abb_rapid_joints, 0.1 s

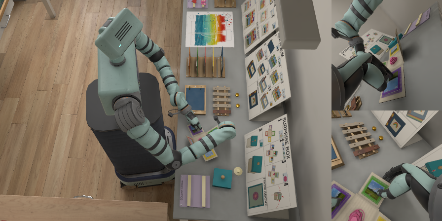R joints 28 29 -22 84 -160 98 167, 453 -185 48, -48 20 -86, 86 28 -42, 31, tips 12 18 105, 20 61 106, 5 61 106. L joints 28 13 -71 90 -2 -36 55, 339 -138 13, 24 -34 -91, -54 73 -42, 0, tips 18 -37 68, 16 -34 101, 5 -37 62. Torso joints 333. Base. Camera 182 -855 1603, 0 48 -88, 99 -11 -6
T_ROB_R: MoveAbsJ [28.0,28.9,-22.0,84.5,-159.9,98.2,166.8], vmax, fine, tool0;
T_ROB_R: g_MoveTo 31.1;
T_ROB_R: Set_thumb [12.1,17.5,104.7];
T_ROB_R: Set_index [19.7,61.2,105.8];
T_ROB_R: Set_middle [5.5,61.2,105.6];
T_ROB_L: MoveAbsJ [28.1,13.5,-71.4,90.1,-2.1,-35.7,55.1], vmax, fine, tool0;
T_ROB_L: g_MoveTo 0.0;
T_ROB_L: Set_thumb [17.5,-36.9,67.6];
T_ROB_L: Set_index [15.8,-33.5,101.4];
T_ROB_L: Set_middle [5.2,-36.8,62.4];
Set_torso [332.9];
Set_base [0.0,0.0,0.0];

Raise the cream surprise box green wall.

T_ROB_R: MoveAbsJ [27.6,31.0,-22.0,88.0,-158.9,100.9,166.7], vmax, fine, tool0;
T_ROB_R: g_MoveTo 30.4;
T_ROB_R: Set_thumb [12.2,18.3,105.0];
T_ROB_R: Set_index [19.6,60.5,105.9];
T_ROB_R: Set_middle [5.5,60.8,105.7];
T_ROB_L: MoveAbsJ [28.0,13.4,-71.5,89.5,-2.4,-35.4,55.0], vmax, fine, tool0;
T_ROB_L: Set_thumb [17.5,-37.0,67.6];
T_ROB_L: Set_index [17.4,-27.9,98.4];
T_ROB_L: Set_middle [5.2,-36.8,62.3];
